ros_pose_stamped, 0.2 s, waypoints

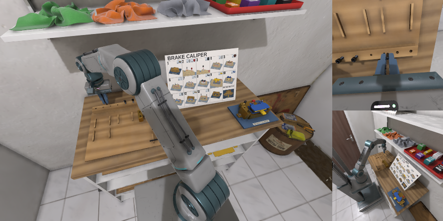R 596 306 88, 1 0 -100, 4 100 0, 6. Base. Head -15 49. Camera -1 129 610, 64 -17 -75, -26 -96 0
pose: {position: {x: 0.5959, y: 0.3058, z: 0.0877}, orientation: {x: 0.021, y: 1.000, z: 0.002, w: 0.003}}
gripper: {position: 0.0064}
base: {forward: 0.0000, left: 0.0000, turn_left: 0.000}
head: {pan: -0.266, tilt: 0.848}

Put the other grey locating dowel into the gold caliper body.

pose: {position: {x: 0.5769, y: 0.2554, z: 0.0996}, orientation: {x: 0.069, y: 0.998, z: 0.001, w: 0.003}}
gripper: {position: 0.0004}
base: {forward: 0.0001, left: 0.0001, turn_left: 0.000}
head: {pan: -0.263, tilt: 0.848}
